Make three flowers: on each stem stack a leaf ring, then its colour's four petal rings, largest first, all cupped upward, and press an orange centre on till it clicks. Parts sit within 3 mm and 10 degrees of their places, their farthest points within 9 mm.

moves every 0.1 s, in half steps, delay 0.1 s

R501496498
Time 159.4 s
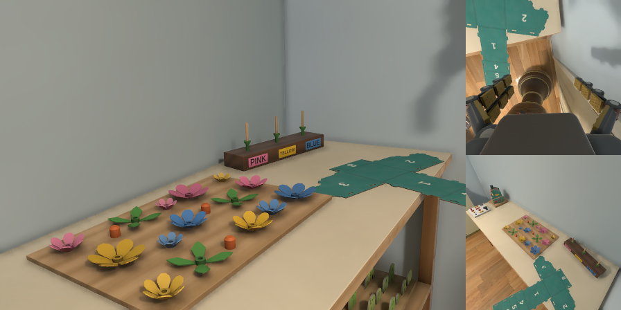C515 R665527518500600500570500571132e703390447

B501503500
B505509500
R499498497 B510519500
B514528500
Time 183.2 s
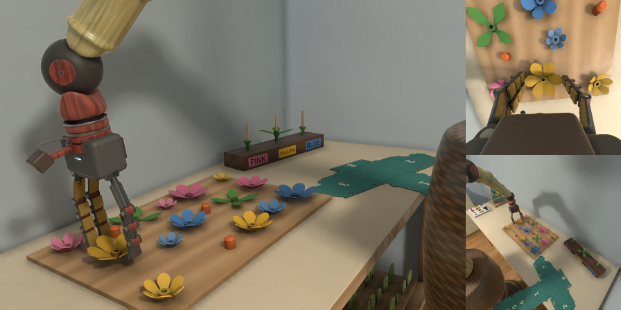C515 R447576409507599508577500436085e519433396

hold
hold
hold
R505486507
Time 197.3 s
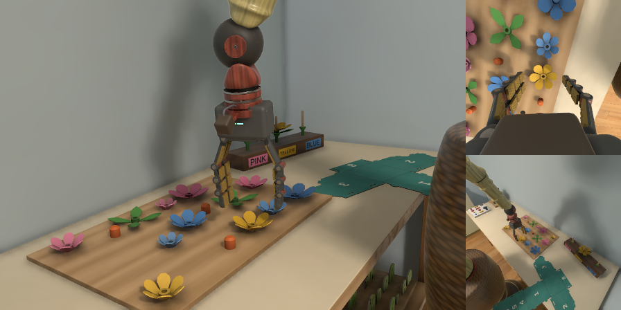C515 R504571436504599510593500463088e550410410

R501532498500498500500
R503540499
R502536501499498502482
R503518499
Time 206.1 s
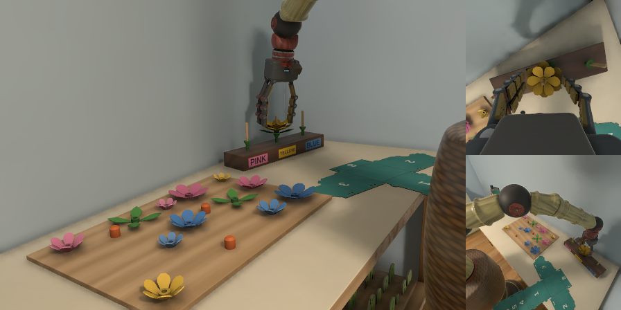C515 R529559572489599510590506544085e573440478

R494466478501498498487
R488474452
R479484427500498500500
R472490405500496500500
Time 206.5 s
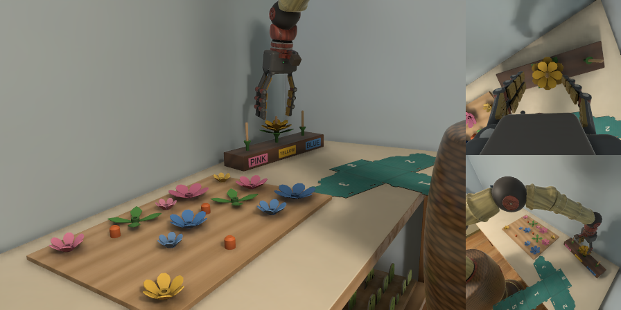C515 R527553567489599511589505545085e573433474

R470494397
R469498394499496497500
R469502394
R467504393498496499500
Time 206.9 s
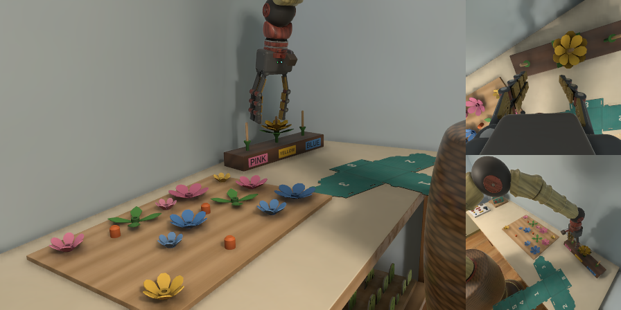C515 R521552546489599511588504547072e570422463

R469502394
R469504394498496499500
R469504394498496499500
R468506396498496499500
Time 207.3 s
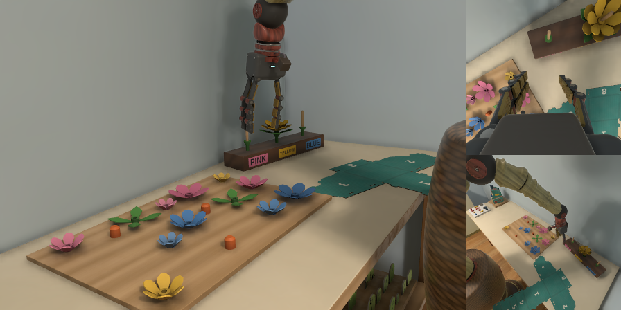C515 R514553524490599511587503549072e566414451

R470506397
R471506395498498499500
R471506395498496499500
R470506397498496499500
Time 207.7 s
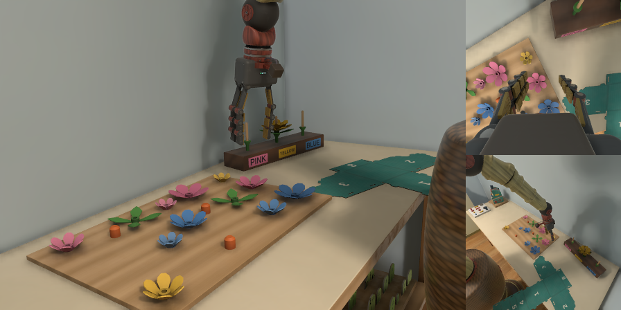C515 R507555501491599511586503551072e562410440

R472508398498496499500
R472508398498496499500
R472508398
R470508397497496501500
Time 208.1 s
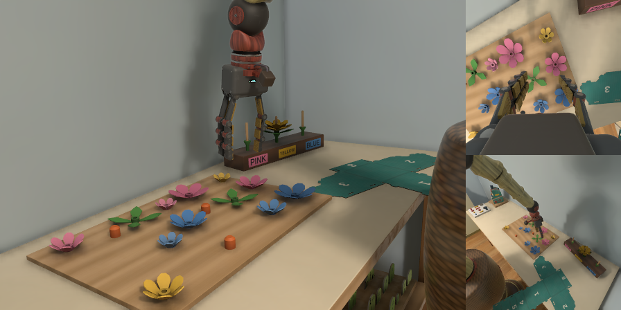C515 R500558479491599510584502554072e558407430

R471510395
R472510398498496499500
R471508399
R472508398498496499500
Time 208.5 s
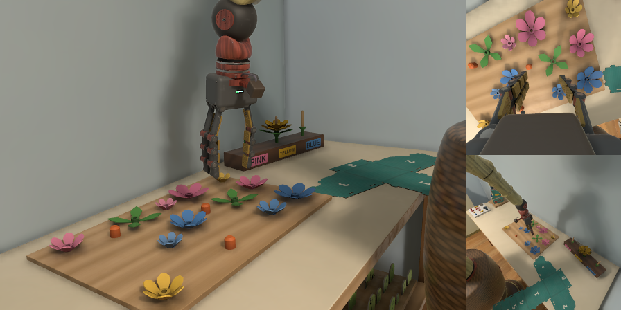C515 R493560456492599510583501556072e553406419

R473510396
R472510398497496501500
R472510398497496501500
R470510397498496499500
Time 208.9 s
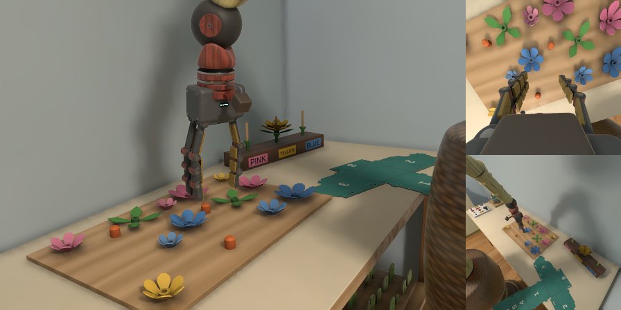C515 R486563434492599510582501558072e548407408

R470510397
R472510398498496499500
R471510399
R469510399497496501500
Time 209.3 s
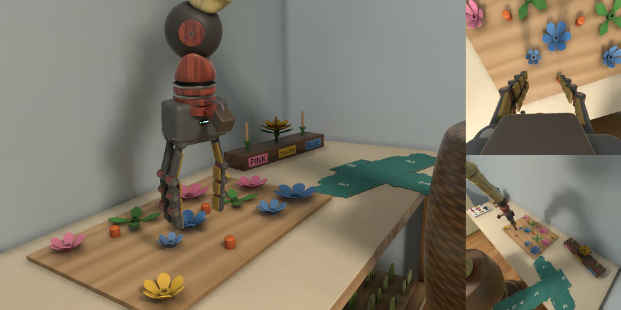C515 R480566411493599509580500560072e543410397

R473512400
R474508410497496501500
R480508425
R483504447497498501500
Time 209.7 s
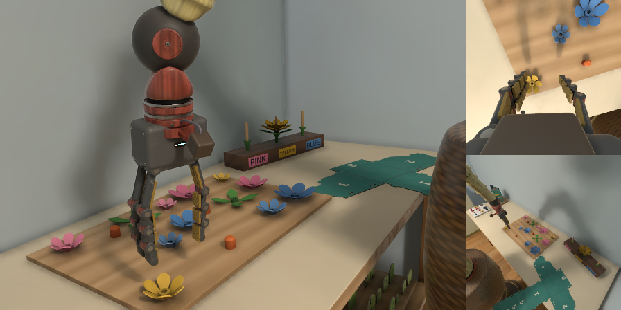C515 R473569390494599509579500562072e538413386

R492502468498498499500
R499498486
hold
hold
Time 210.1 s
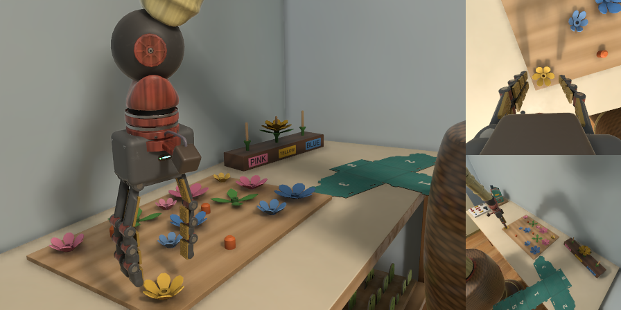C515 R471570382494599508578499563072e536415381

R502496501
hold
hold
R504496502
R505496503
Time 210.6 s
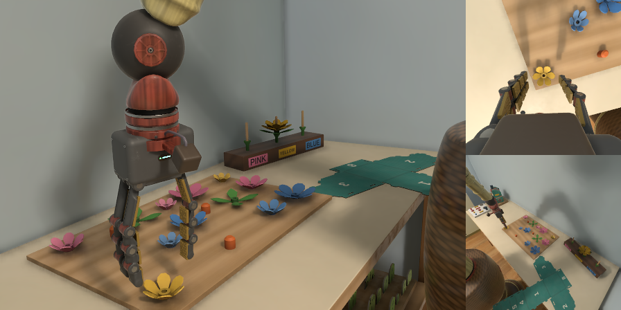C515 R471570382494599508578500563072e536415381

hold
hold
hold
R502514501502498501500
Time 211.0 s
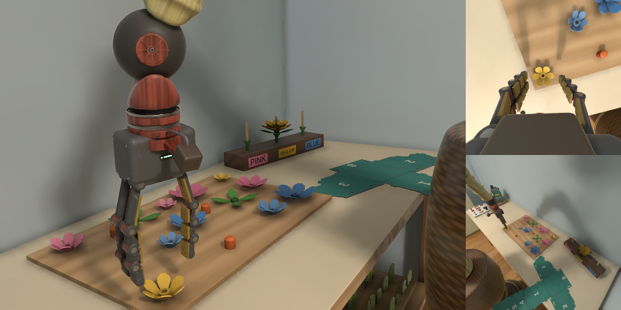C515 R471570383494599508578500563072e536415382

R502532501
R503540499500498500500
R500532500
R502516501
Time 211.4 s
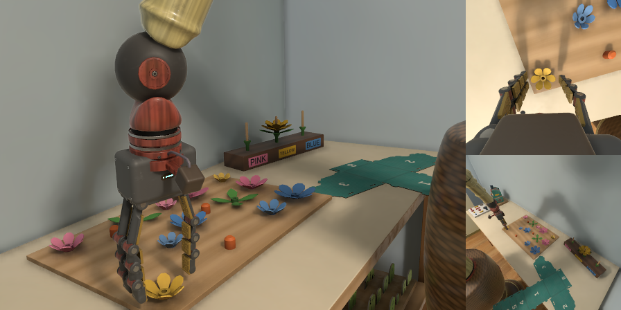C515 R471577382494599508577499564072e533419381

hold
hold
R503496499499500502483
hold
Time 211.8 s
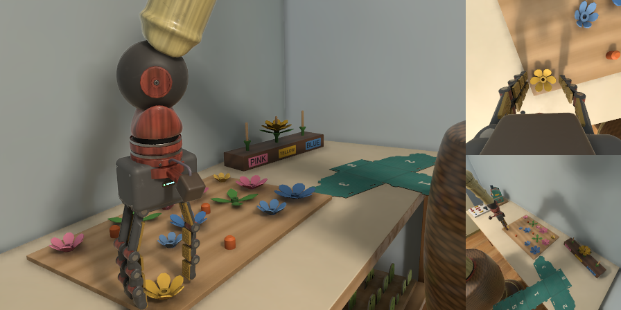C515 R471579383493599508577500564072e532421381

R503496499500500500500
hold
hold
hold
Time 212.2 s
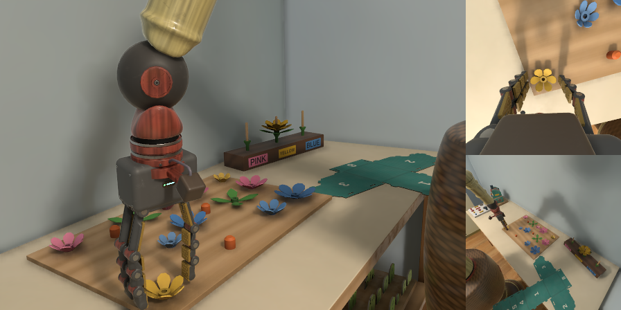C515 R471579382493599508577500564067e532421381

hold
hold
hold
R502496501
R502492501
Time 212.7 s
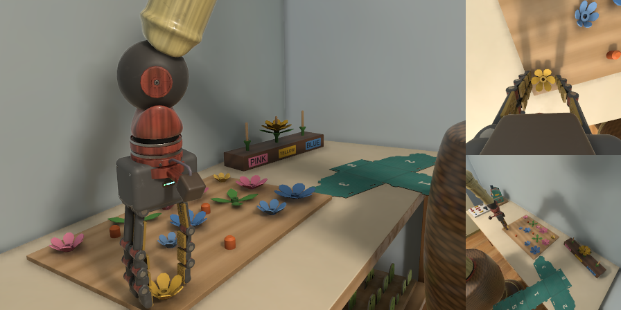C515 R471579382493599508577500564055e532421381

R503480499
R504468502
R505462507
R508460518500498500500
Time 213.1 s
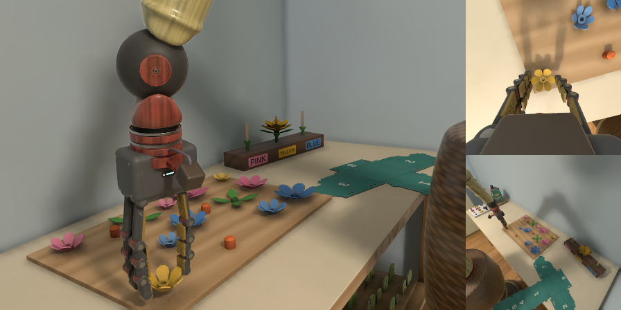C515 R471574383493599508577500564055e534419381

R514462544500496500500
R522464572500496500500
R528466591500496500500
R532468600500496500500
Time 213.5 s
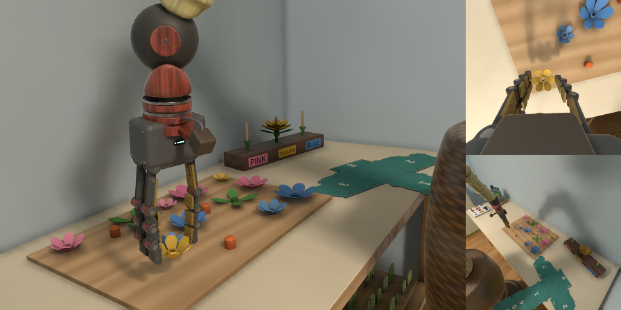C515 R474567394493599508575500566055e539413387

R533472602501496498500
R532474604501496498500
R532474604503496499500
R533474605502496501500
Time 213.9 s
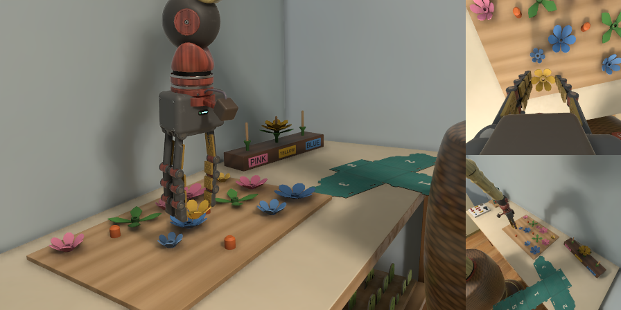C515 R480562417493599507573501568055e545408398

R533476605
R533478605501496498500
R531478606501496498500
R531480606503496499500
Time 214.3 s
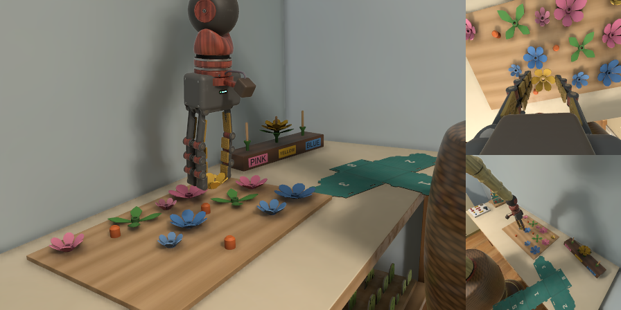C515 R487557439492600506571501571055e551405409

R532480604503496499500
R533480605503496499500
R533480607502496501500
R533482607502496501500
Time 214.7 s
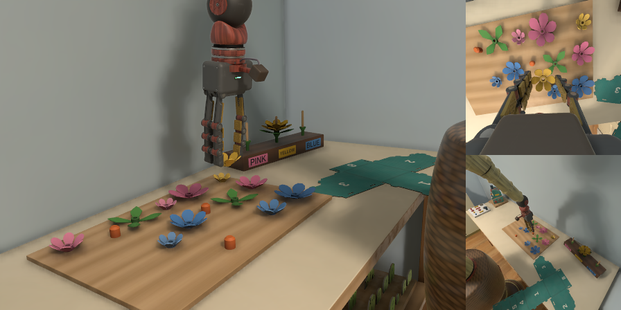C515 R494553462492599507569500573055e556404420

R533482605501496498500
R531482606503496499500
R531482606502496501500
R533484605500496500500
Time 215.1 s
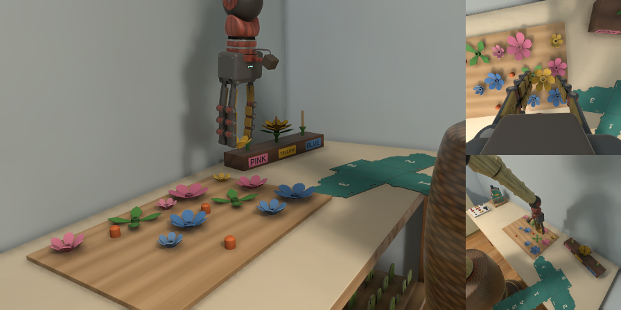C515 R500550485492599506566501575055e560405431

R533484607503496499500
R533486605503496499500
R532486604502496501500
R531486606502496501500
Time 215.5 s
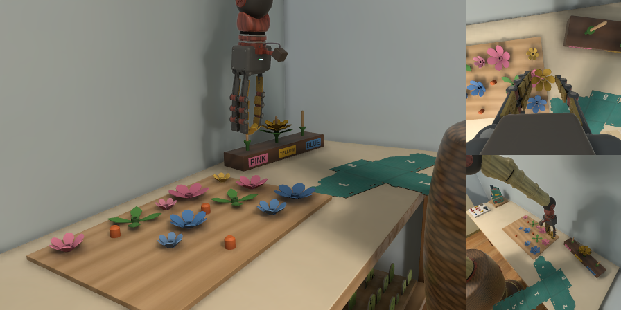C515 R507548508492599506564501577055e563409442

R533488605503496499500
R533488605503496499500
R532488604502496501500
R532488604502496501500
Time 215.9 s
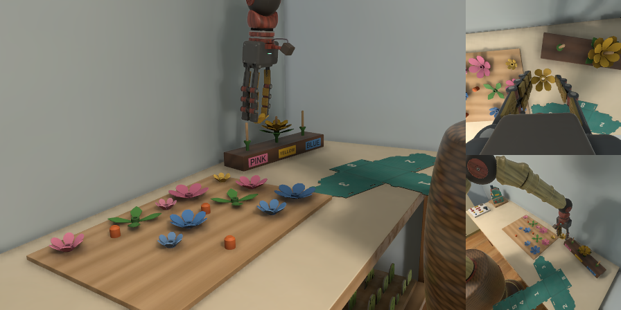C515 R513546532492599506561500579055e566415453

R532490604
R532492604501496498500
R531494601503496499500
R528496598502496501500
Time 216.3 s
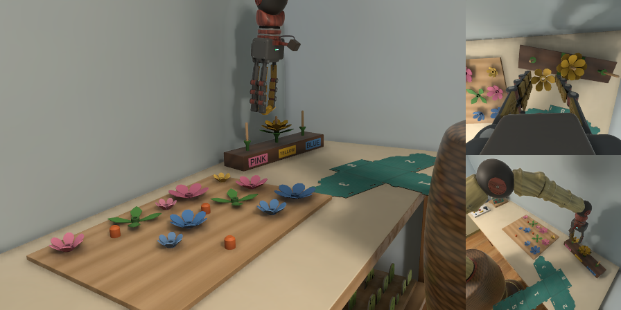C515 R520544555492600505559501581055e569425466

R525496582502496501500
R520496563503496499500
R514496542
R507494524503498499500
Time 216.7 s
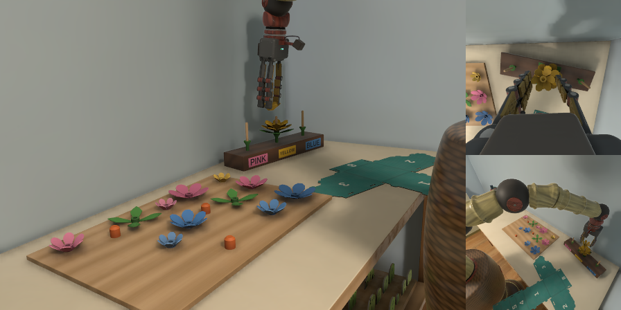C515 R525545572492600505557501582055e571437477

R504496509502498501500
R502496501
hold
hold
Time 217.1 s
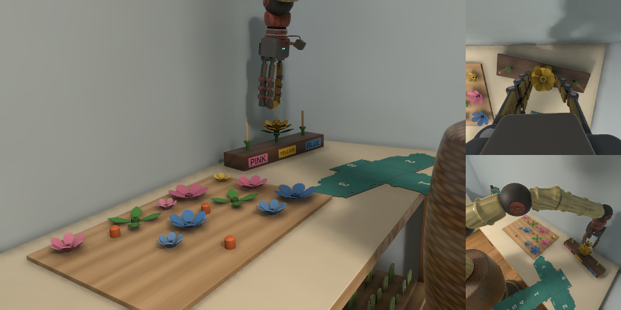C515 R526544575491599505556500583055e572440479

hold
hold
R498496495
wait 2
R500496496
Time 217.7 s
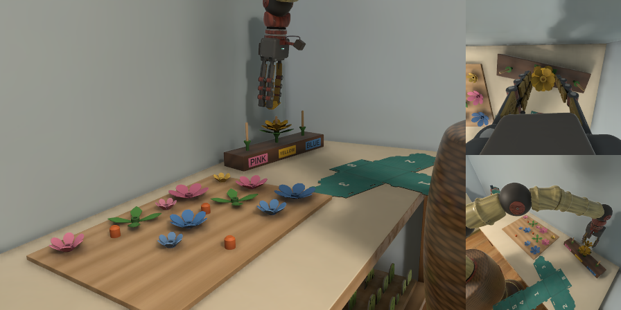C515 R526545574491599506556500583055e572440479

hold
R503496495
R510500490
R518504485
R519508483
R515510485
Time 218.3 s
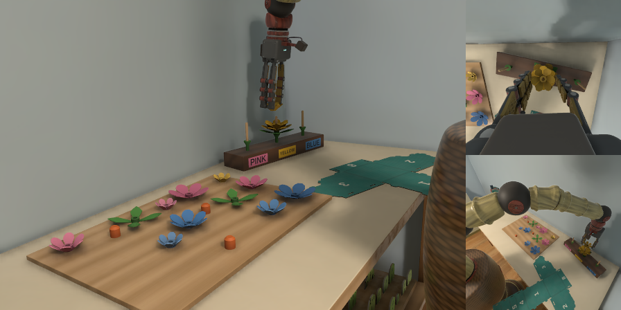C515 R528546573491599506556500583055e573438478

R509512491
R501506498
R498504499
R496506498
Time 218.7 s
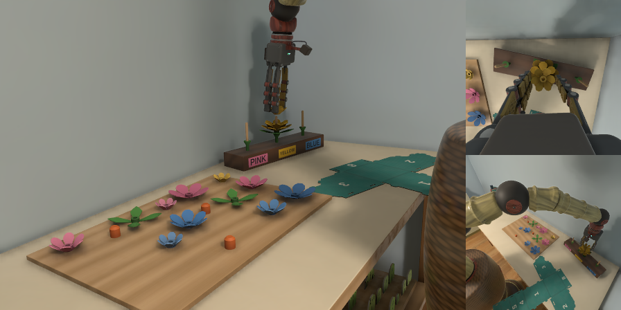C515 R530548572491599506556500583055e573438478

R499508497
R500512496
R502516496
R502520496
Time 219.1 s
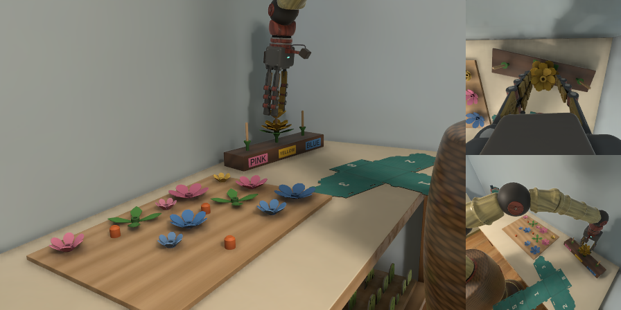C515 R529551572491599506556500583055e573439478

R500518496
R500512496500500500514
R499504497
hold
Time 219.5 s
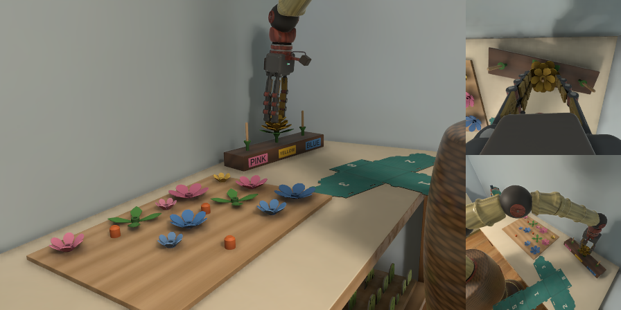C515 R529556572491599505556500583055e573442479

hold
hold
hold
hold
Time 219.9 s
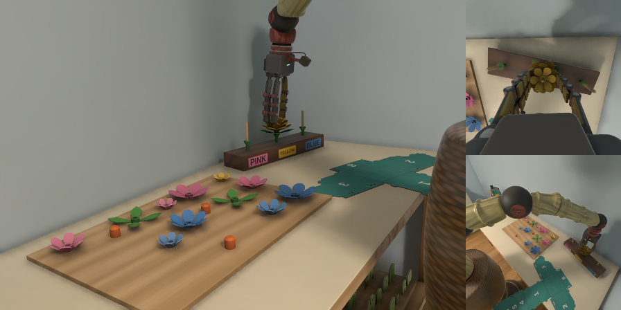C515 R529556572491599505556500583066e573442479

hold
hold
hold
hold
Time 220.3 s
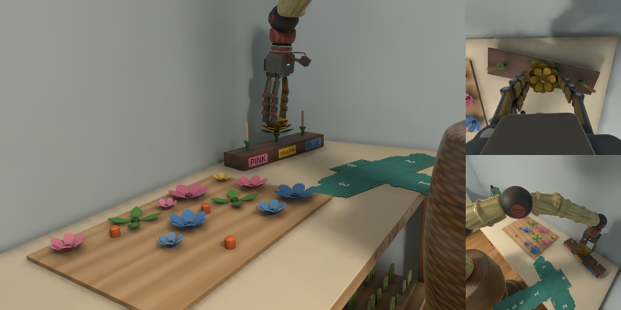C515 R529556572491599505556500583069e573442479

hold
R502484496
R500472496
R496462491502502501500
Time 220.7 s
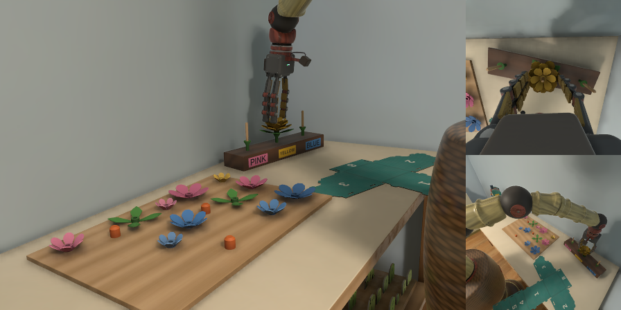C515 R529555572491599505556501583069e573442479

R490464481500504500488
R477476460500508500500
R463492439501510498500
R452506421501510498500
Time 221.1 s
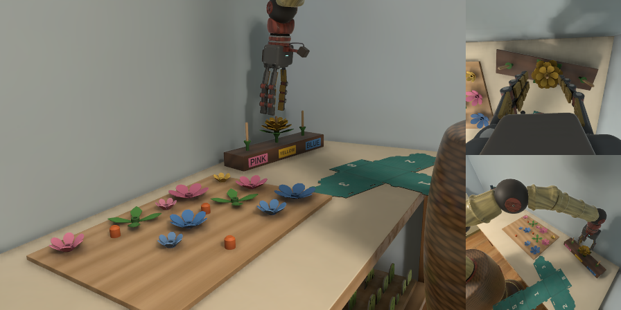C515 R527549568491599506558500581069e572436476

R446514411500510500500
R445522408499510502500
R446524411499510502500
R445526413498510499500
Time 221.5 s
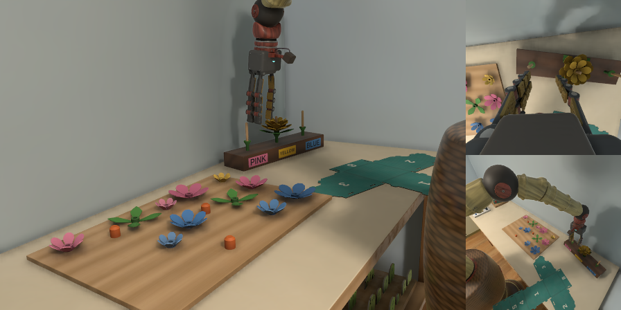C515 R516553550492599507565500576057e566428466

R445528413498510499500
R446530411500510500500
R448530412499510502500
R448530412499510502500
